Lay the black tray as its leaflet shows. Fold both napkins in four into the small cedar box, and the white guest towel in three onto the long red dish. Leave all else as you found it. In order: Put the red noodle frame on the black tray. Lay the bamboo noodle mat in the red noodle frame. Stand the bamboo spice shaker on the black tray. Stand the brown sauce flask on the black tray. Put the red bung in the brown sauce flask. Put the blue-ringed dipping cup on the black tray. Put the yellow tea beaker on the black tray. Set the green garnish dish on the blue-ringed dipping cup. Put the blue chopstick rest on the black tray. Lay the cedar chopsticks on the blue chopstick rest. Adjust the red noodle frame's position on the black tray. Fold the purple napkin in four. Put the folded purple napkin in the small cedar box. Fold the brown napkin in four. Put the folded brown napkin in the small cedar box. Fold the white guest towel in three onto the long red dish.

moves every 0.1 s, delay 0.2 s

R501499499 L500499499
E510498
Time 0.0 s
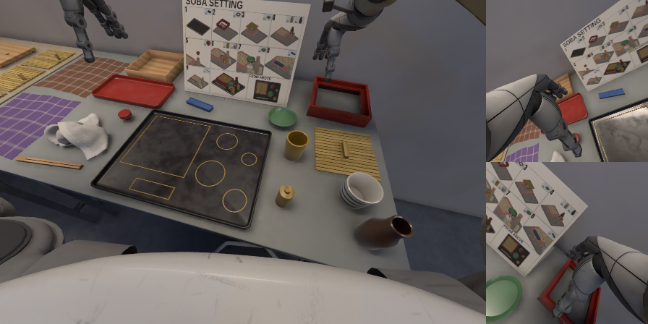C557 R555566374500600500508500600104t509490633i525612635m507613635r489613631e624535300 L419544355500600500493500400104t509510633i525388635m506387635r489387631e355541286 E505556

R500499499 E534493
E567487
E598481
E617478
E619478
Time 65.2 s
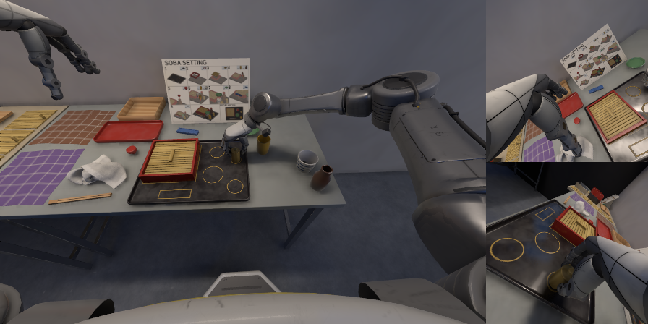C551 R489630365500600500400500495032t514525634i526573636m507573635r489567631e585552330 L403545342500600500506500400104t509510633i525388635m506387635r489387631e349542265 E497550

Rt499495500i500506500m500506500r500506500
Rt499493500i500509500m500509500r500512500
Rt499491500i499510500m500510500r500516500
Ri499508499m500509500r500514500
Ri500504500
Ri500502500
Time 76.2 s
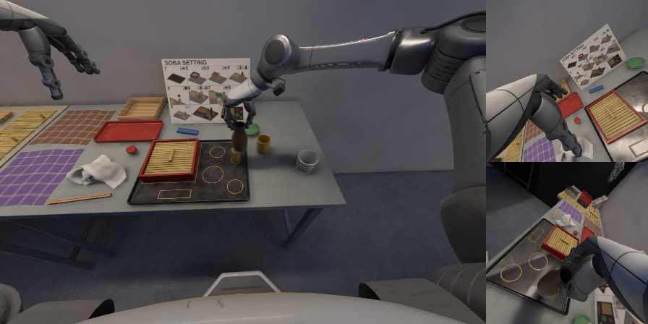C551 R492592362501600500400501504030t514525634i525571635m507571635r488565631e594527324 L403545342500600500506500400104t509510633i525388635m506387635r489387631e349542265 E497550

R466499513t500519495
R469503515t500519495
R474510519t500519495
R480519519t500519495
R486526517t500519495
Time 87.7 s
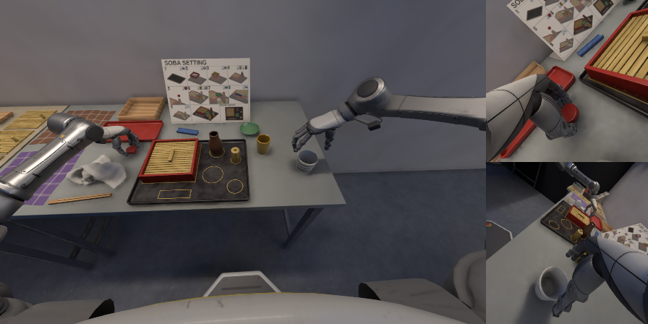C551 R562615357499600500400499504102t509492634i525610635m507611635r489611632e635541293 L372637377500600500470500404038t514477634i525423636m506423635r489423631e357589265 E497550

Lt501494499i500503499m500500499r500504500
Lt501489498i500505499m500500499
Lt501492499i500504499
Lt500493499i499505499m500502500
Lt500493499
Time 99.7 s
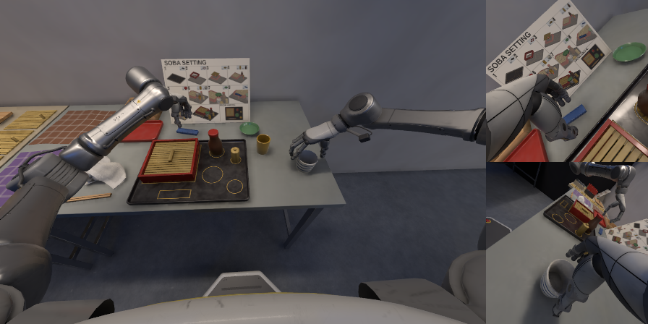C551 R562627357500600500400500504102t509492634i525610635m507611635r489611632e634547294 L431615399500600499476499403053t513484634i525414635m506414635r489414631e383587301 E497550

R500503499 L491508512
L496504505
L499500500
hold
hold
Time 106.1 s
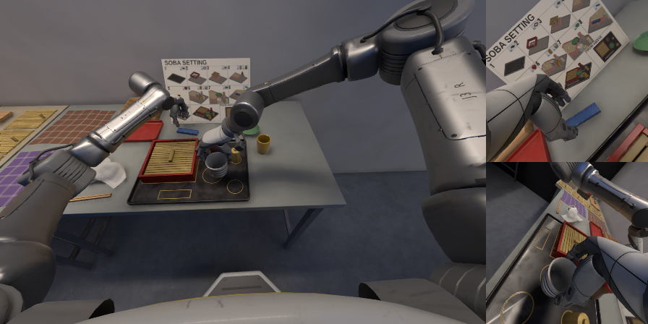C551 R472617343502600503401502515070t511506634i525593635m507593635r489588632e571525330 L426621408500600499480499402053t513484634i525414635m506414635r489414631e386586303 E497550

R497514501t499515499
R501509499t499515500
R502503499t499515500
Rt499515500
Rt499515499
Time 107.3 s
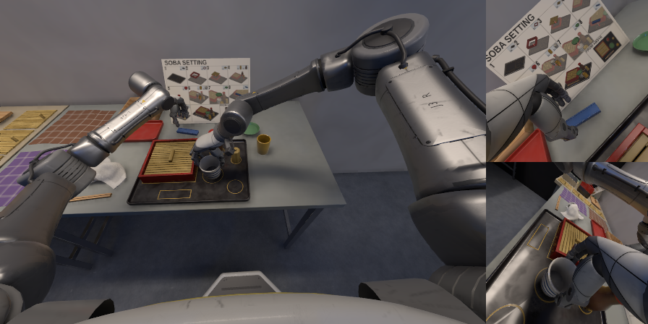C551 R466624346502600503401501516070t511507634i525593635m507593635r489588632e565531332 L426621408500600499480499402053t513484634i525414635m506414635r489414631e386586303 E497550

Rt499515499
Rt499515499
R501499498500499500500t499515499
R500500498500498500500t499515499
R500501499500497500500t499515499
R500503499501497500500t499515500
R501503499501497500500t498515500
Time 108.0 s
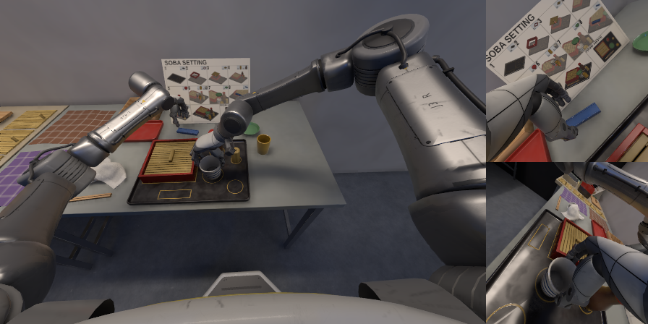C551 R466624345502600503401501515070t511507634i525593635m507593635r489588632e565532333 L426621408500600499480499402053t513484634i525414635m506414635r489414631e386586303 E497550

R500502499500497500500t498515500
R500501499500497500500t498515499
Rt498515499
R501499498t498515499
Rt498515499
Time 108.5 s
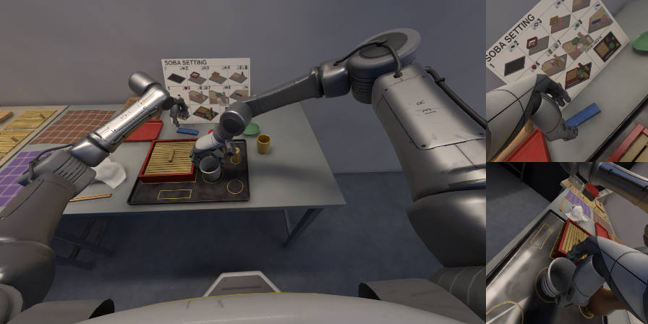C551 R466626346502600504400502509070t511506634i525593635m507593635r489588632e566537333 L426621408500600499480499402053t513484634i525414635m506414635r489414631e386586303 E497550

Rt498515499
Rt498515499
Rt498515499
R501500499t498515500
R501501499t498515500
R500502499t498515499
R500502498t498516499
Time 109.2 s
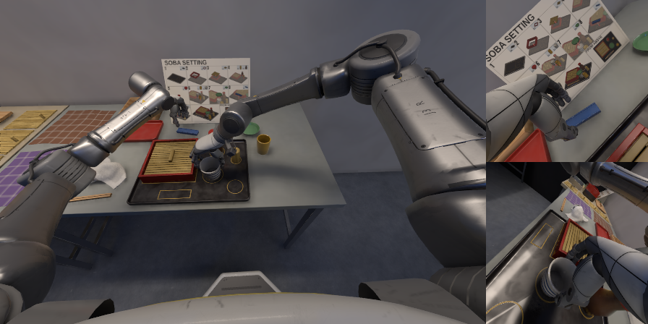C551 R466627346502600504400501509070t511506634i525593635m507593635r489588632e566537333 L426621408500600499480499402053t513484634i525414635m506414635r489414631e386586303 E497550

R501498498t498516499m500496500
Rt498516500
Rt498515500
Rt498515499m500495499
Rt498515499
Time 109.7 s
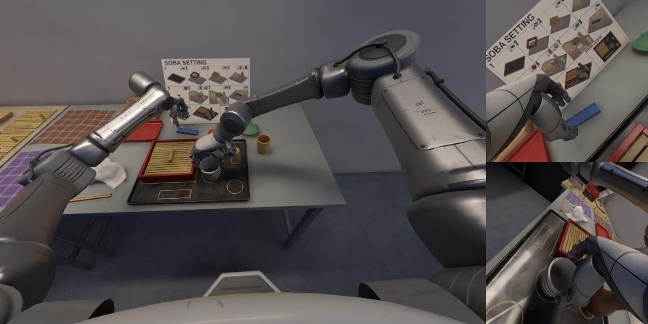C551 R466627346502600504400501508070t511506634i525593635m507593635r489588632e566537333 L426621408500600499480499402053t513484634i525414635m506414635r489414631e386586303 E497550

R501499499t498515499
Rt499510500i499494500m500497500
Rt500502500i500499500m500499500
R501499498t500499500i500501500m500501500
Rr500501500
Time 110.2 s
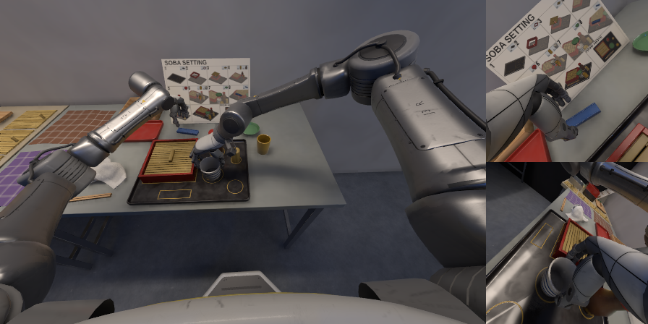C551 R466627346502600504400501508070t511506634i525593635m507593635r489588632e566537333 L426621408500600499480499402053t513484634i525414635m506414635r489414631e386586303 E497550

Ri500501500m500501500r500502500
Rt500499500i500501500m500501500
Rt499497500i500504500m500504500r500504500
Rt499493500i500507500m500508500r500510500
Rt499491500i500509500m500509500r500515500
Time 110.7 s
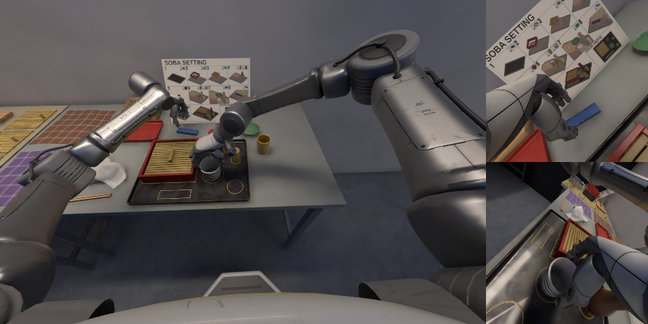C551 R466627345502600504400501508074t511504634i525595635m507594635r489589632e566537333 L426621408500600499480499402053t513484634i525414635m506414635r489414631e386586303 E497550

Rt499496500
hold
Rt500502500
hold
hold
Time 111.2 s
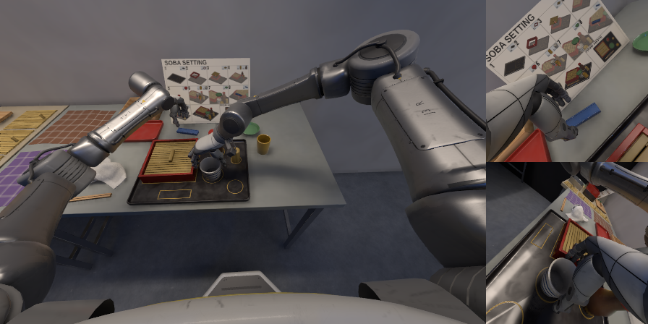C551 R466627346502600504400502508091t510497634i525605636m507604635r489605632e566537333 L426621408500600499480499402053t513484634i525414635m506414635r489414631e386586303 E497550

R501492499499499500500
R501484499499498500500t500503500i499499500m500499500r500499500
R502476500498498501500t500508501i499496501m500497500
R505471501498497501500t500501500i500499500m500499500
R515470505498497501500t500498500m500501500
R525474509498497501500
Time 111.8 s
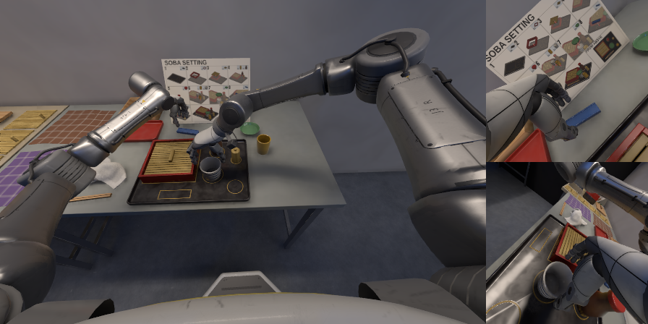C551 R466619346501600502400501506084t511502634i525602636m507602635r489605632e568536333 L426621408500600499480499402053t513484634i525414635m506414635r489414631e386586303 E497550

R532480512
R536486514499498500500
R537488515500497500500
R536489516
R536492518
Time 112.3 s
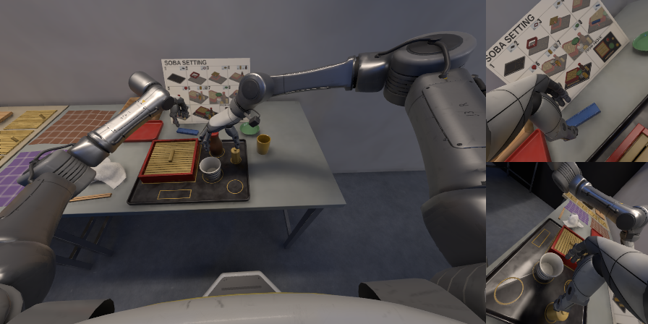C551 R481608352500600500400500500088t510499634i525603636m507604635r489604632e583536329 L426621408500600499480499402053t513484634i525414635m506414635r489414631e386586303 E497550

R535496520
R533500523
R532503524500501500500
R531504524500502499500
R531504525500502499500
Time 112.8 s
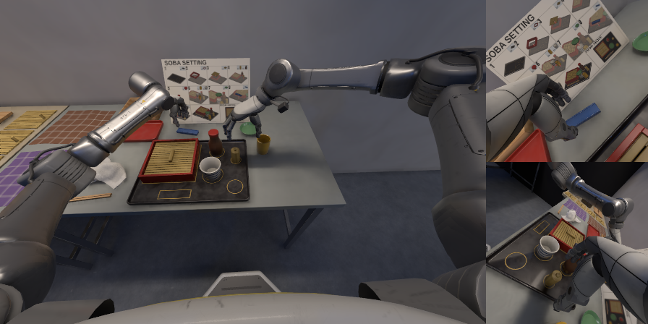C551 R500605364500600500400500499088t510499634i525603636m507604635r489604632e597539325 L426621408500600499480499402053t513484634i525414635m506414635r489414631e386586303 E497550

R531504525500502500500
R530506524500502500500
R524511519
R517516514501501499500
R509518507
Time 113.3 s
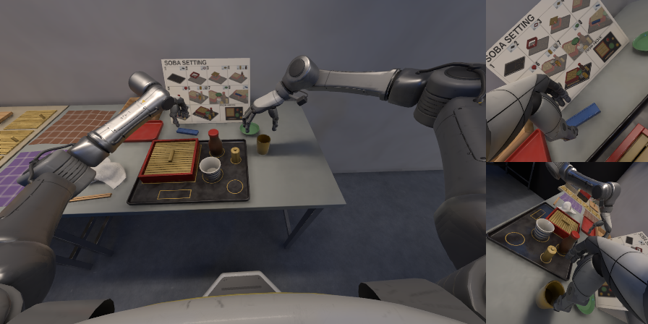C551 R516609378500600499400500503088t510499634i525603636m507604635r489604632e602545322 L425621408500600499480499402053t513484634i525414635m506414635r489414631e386586303 E497550

R502515501
R500508498
hold
R500499499
hold
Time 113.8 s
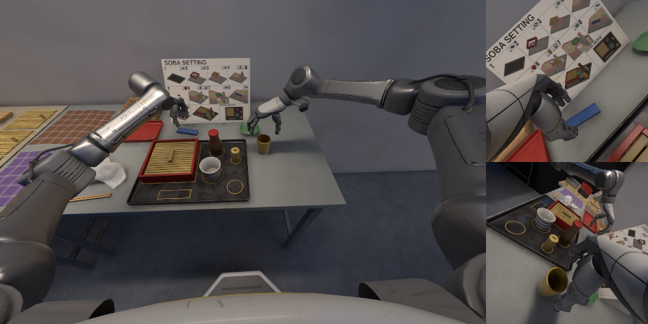C551 R520616380500600500400500504088t510499634i525603636m507604635r489604632e603550322 L426621408500600499480499402053t513484634i525414635m506414635r489414631e386586303 E497550

R500501499i500499500m500498500r500499500
R499509498t501504500i500495500m500495500r500496500
R499518498m500495500r500496500
R499522499500500501500i500496500m500496500r500496500
R499522499i500499500m500499500r500497500
R500513499t500506500i500496500m500498500
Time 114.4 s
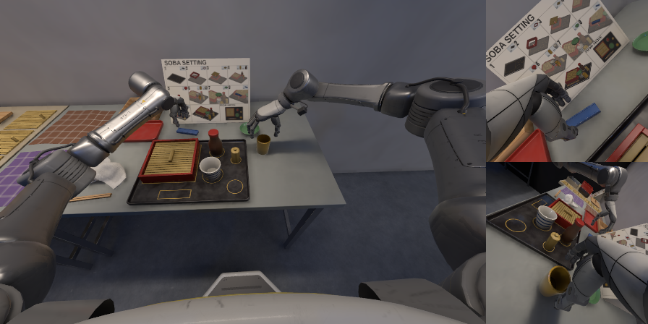C551 R519620380500600500400500503081t511502634i525599636m507599635r489601632e602552322 L425621408500600499480499402053t513484634i525414635m506414635r489414631e386586303 E497550

Rt500501500i500499500m500499500
Rt500504500i500497500m500498500
Rt500498500i500502500m500501500
Rm500501500
Rt500498500
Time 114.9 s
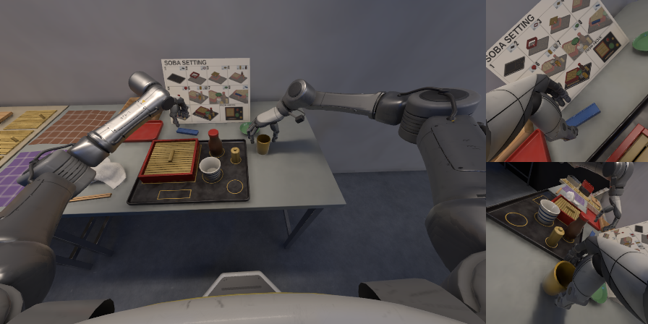C551 R519627380500600500400500504073t511506634i525595636m507597635r489598632e602556322 L426621408500600499480499402053t513484634i525414635m506414635r489414631e386586303 E497550

hold
R499499499
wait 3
Rt500502500i500497500m500496500r500497500
Rt501504500i500496500m500495500r500496500
Ri500495500m500495500r500496500
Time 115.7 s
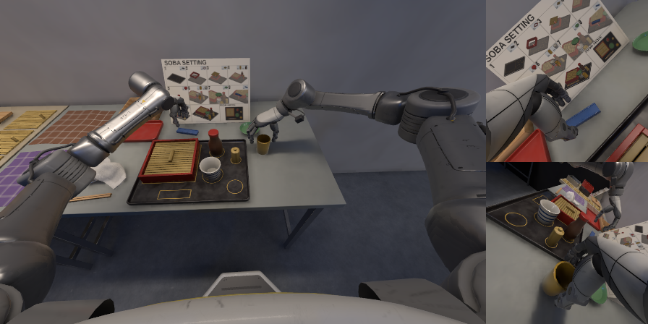C551 R519627380500600500400500504077t511504634i525598636m507598635r489598632e601556322 L426621408500600499480499402053t513484634i525414635m506414635r489414631e386586303 E497550

Rt501504500i500495500m500495500r500495500
Rt501504500i500495500m500495500r500495500
Rt501504500i500495500m500495500r500495500
Rt501504500i500495500m500495500r500495500
Rt501504500i500495500m500495500r500495500
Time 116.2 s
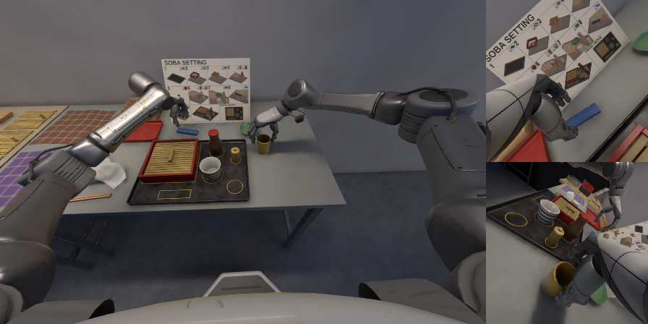C551 R519627380500600500400500504062t512511634i525589636m507589635r489590632e601556322 L426621408500600499480499402053t513484634i525414635m506414635r489414631e386586303 E497550

Rt500499500i500495500m500495500r500495500
Ri500495500m500495500r500495500
Rt500501500i500499500m499500500r500494500
Rt501508500i500498500m500500499
Rt501514499i499496499m500498499
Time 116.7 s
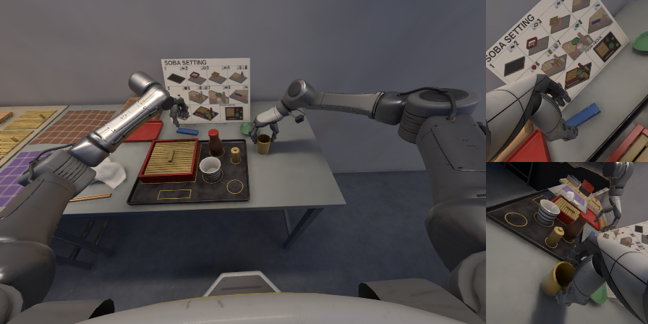C551 R519627380500600500400500504055t512511634i525582636m507582635r489582632e601556322 L426621408500600499480499402053t513484634i525414635m506414635r489414631e386586303 E497550

Rt501516498i499492498
Rt500514498m500496499
Rt500514498i499489498m500494499r499498500
Rt500514498i499489499
Rt500514498
Rt500515498
Rt500515498
Rt500515498
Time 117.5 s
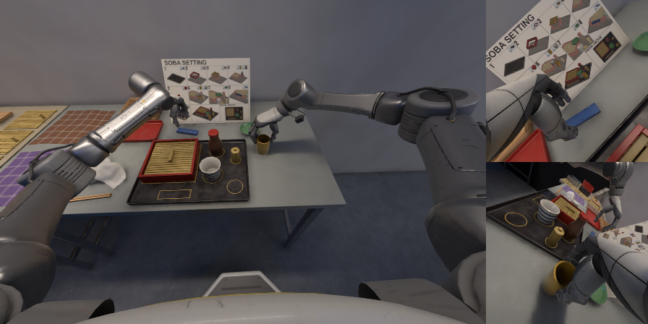C551 R519627380500600500400500504051t513515634i525583635m506582635r488577632e601556322 L426621408500600499480499402053t513484634i525414635m506414635r489414631e386586303 E497550

Rt500515498
Rt500515498
R500496498t500515498
R501490497t500515498
R501483496t500515498
R501476494t500515498
R500475487500499500500t500515498
R497479478500496500500t500515498
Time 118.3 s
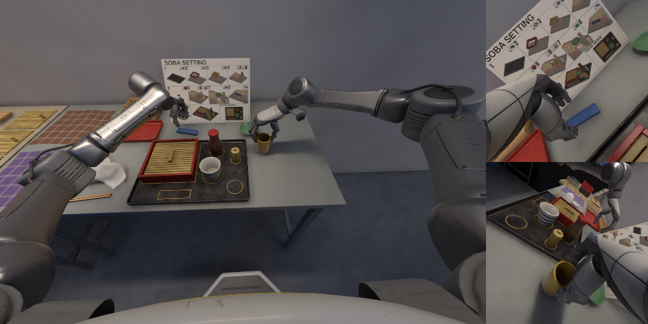C551 R519623380500600500400500503051t513515634i525583635m506582635r488577632e602554322 L426621408500600499480499402053t513484634i525414635m506414635r489414631e386586303 E497550

R496486471499494500500t500515498
R495492467499494500500t500515498
R494495466499494500500t499515498
R493496465500493500500t499515498
R494495465500493500500t499515498
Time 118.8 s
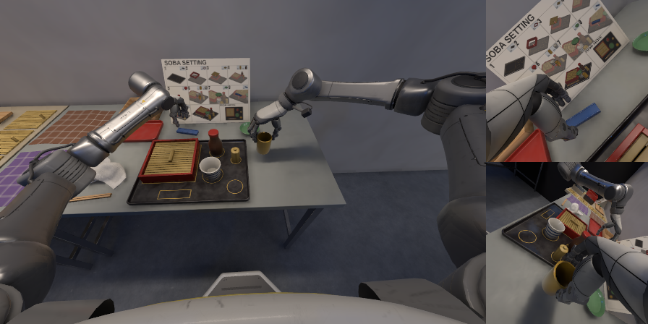C551 R517614368500600500400500496051t513515634i525583635m506582635r488577632e608547319 L425621408500600499480499402053t513484634i525414635m506414635r489414631e386586303 E497550

R494495465499493500500t499515498
R492496466499493500500t499515498
R488497467499492500500t499515498
R483498470499492500500t499515498
R478500474499493500500t499515498
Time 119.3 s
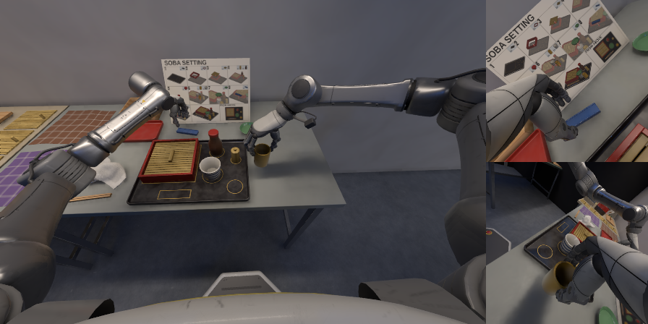C551 R514612350500600501401500484051t513515634i525583635m506582635r488577632e611544317 L425621408500600499480499402053t513484634i525414635m506414635r489414631e386586303 E497550

R474501478500493500500t499515498
R471502482500493500500t499515498
R469503484500493500500t499515498
R469503485500493500500t499515498
R474506488500494500500t499515498
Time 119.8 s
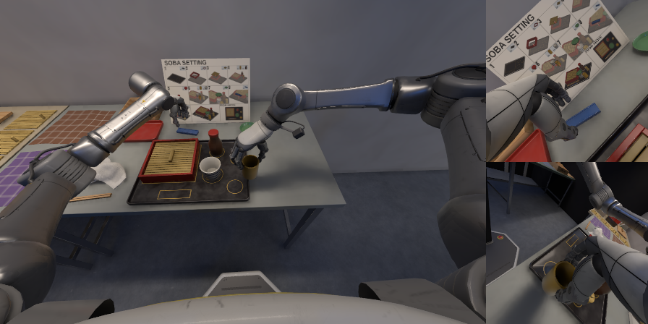C551 R501613337500600500405500470051t513515634i525583635m506582635r488577632e603544322 L426621408500600499480499402053t513484634i525414635m506414635r489414631e386586303 E497550

R482513491500496501500t499515498
R490517494500498501500t499515498i500490498
R497516497t499515498
R500510499t498515498
Rt498515498i499491499
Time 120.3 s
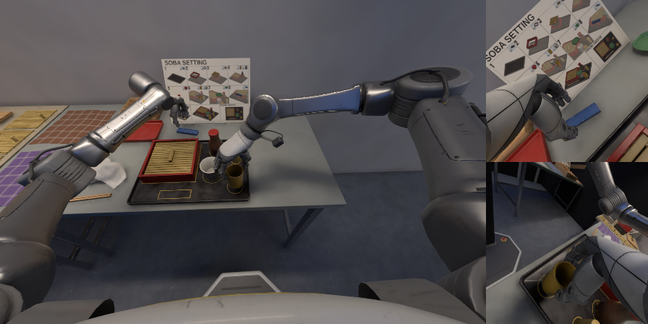C551 R489619331500600500408500461051t513515634i525582635m506582635r488577632e592549327 L426621408500600499480499402053t513484634i525414635m506414635r489414631e386586303 E497550

Rt498515498
Rt498515498
Rt498515498
R501502499t498515498
R500506499t498515498
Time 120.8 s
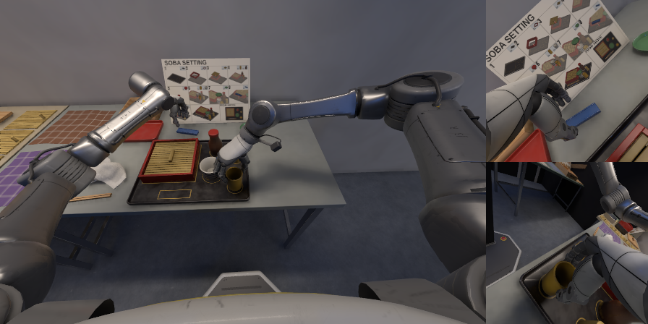C551 R489622331500600500408500461051t513515634i526583635m506582635r488577632e592550327 L426621408500600499480499402053t513484634i525414635m506414635r489414631e386586303 E497550

R500506499t498515498
R500503499t498515498
Rt498515498
Rt498515498
Rt498515498
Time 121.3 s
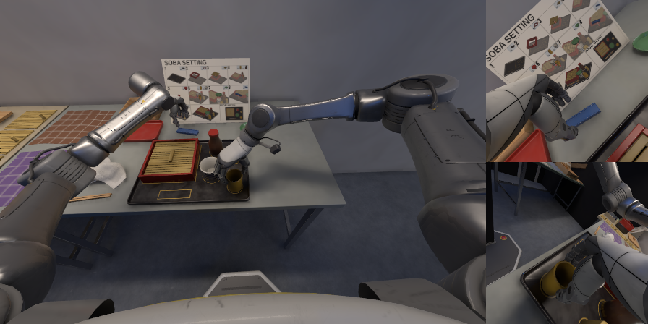C551 R489625331500600500408500461051t513515634i526583635m506582635r488577632e591552327 L426621408500600499480499402053t513484634i525414635m506414635r489414631e386586303 E497550

Rt498515498
R501500499t498515498
Rt498515498
R500501499t498515498
R500501499t498515498
R501502499t498515498
Rt498515498
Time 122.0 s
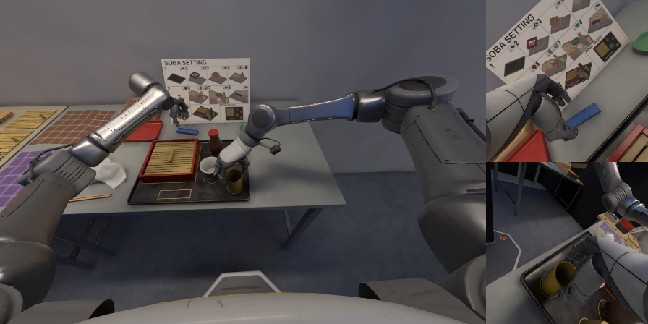C551 R489625331500600500408500461051t513514634i526582635m506582635r488577632e591552328 L426621408500600499480499402053t513484634i525414635m506414635r489414631e386586303 E497550

R500499499t498515498
Rt498515498
Rt498515498
Rt498515498
Rt498515498
Rt498515498
Rt498514498
Rt499507500i499496500m500498500
Rt500500501i500501500m500501500
Rt500499500r500501500
Ri500501500m500501500
Rt500500499i500501500m500501500r500502500
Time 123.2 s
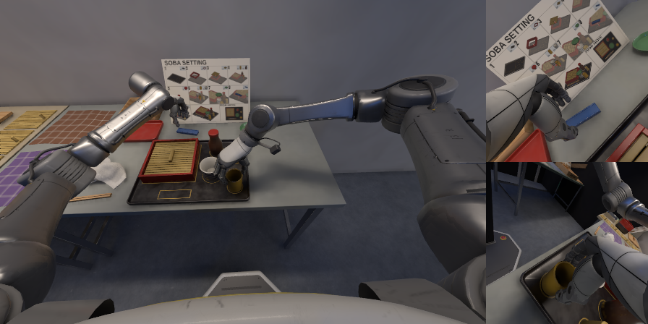C551 R489625331500600500408500461055t512512634i526584636m506583635r488577632e591552328 L426621408500600499480499402053t513484634i525414635m506414635r489414631e386586303 E497550

Rt500499500i500502500m500502500r500502500
Rt499495500i500505500m500506500r500506500
Rt499493500i500509500m500510500r500512500
Rt499493500i499510500m500511500r500516500
Rt499497500m500507500r500512500
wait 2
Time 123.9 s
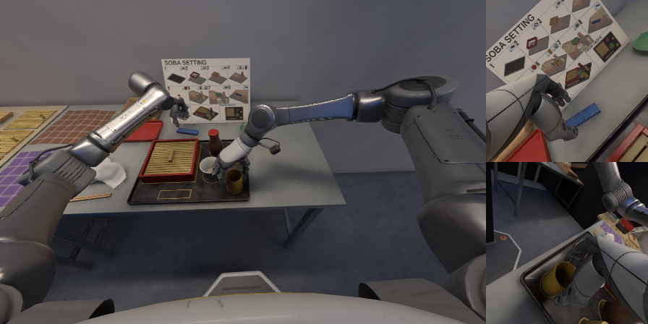C551 R489625331500600500408500461074t511505634i525595636m507595635r488594632e591552328 L426621408500600499480499402053t513484634i525414635m506414635r489414631e386586303 E497550

hold
R501492499t500498500i500503500m500502500r501503500
R501484499t499495500i500506500m500506500r501506500
R502475500t499492500i500509500m500509500r500509500
R504470503t498491500i500510500m500510500r500510500
R511471513500505500500t499490499i500509499m500510500r500510499
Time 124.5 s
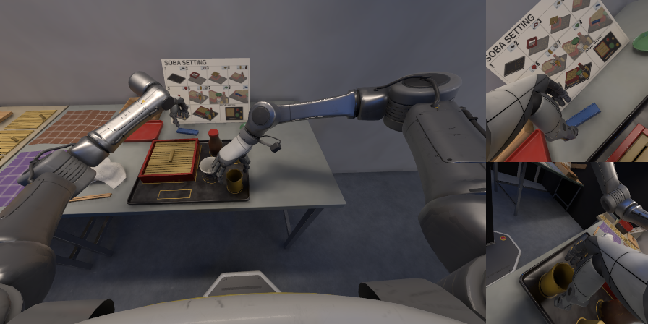C551 R489622331500600500408500461081t511502634i525599636m507599635r489600632e592550327 L426621408500600499480499402053t513484634i525414635m506414635r489414631e386586303 E497550

R519476522500510500500t499494499i500505499
R524483529500512500500r500503500
R525488532500512500500i500501500
R526490533500512500500
R526489532500512500500
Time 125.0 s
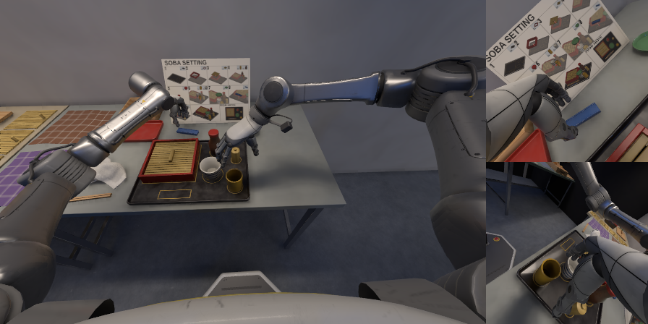C551 R496609341500600500404500472104t509490633i525612635m507612635r489613631e599542324 L426621408500600499480499402053t513484634i525414635m506414635r489414631e386586303 E497550

R525489532500513500500
R524491533500513500500
R519495536501512500500
R513500538501511499500
R505505539501510499500
